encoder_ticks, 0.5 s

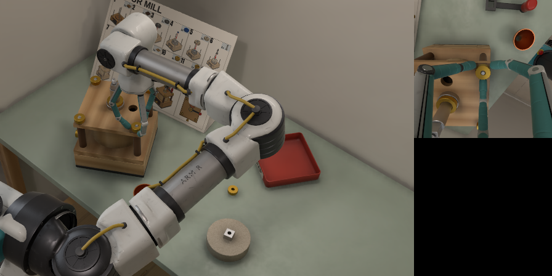R joints 114 24 -94 113 105 -86 -84, 520 23 181, 0 0 -100, -99 13 0, 29, tips 0 -21 199, 18 11 199, -18 11 199. Torso joints 258. Camera -316 -581 1272, 61 29 -74, 50 -86 7
3341,2319,975,3334,3240,1066,1091,29,0,-21,199,18,11,199,-18,11,199,258

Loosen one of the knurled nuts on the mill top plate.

3400,2306,902,3332,3274,1130,1939,29,0,-21,199,18,10,199,-18,10,199,261
